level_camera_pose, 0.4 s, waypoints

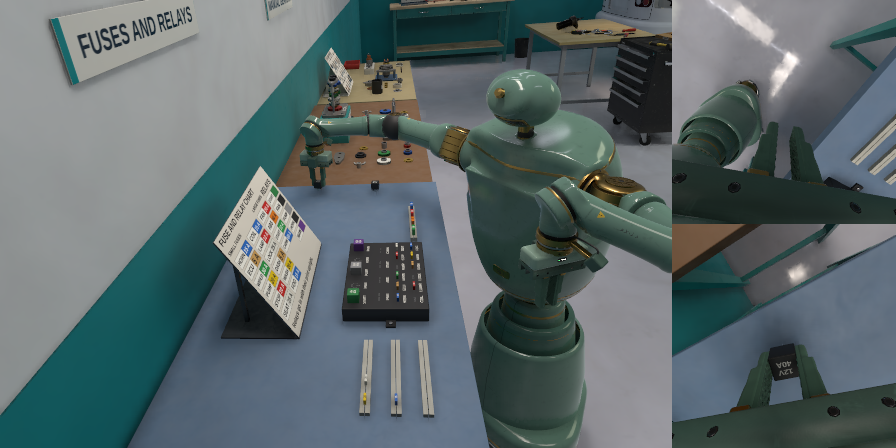R -124 728 1661, 0 100 0, 94 0 -34, 27. L 360 613 754, -1 100 0, -97 -1 -25, 15. Base. Camera 765, -4 48 88, 100 8 0
R469682665500600500594500466027 L590653439499600500403499475015 B500500500

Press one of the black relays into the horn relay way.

R471667658500600500591500459000 L590653438
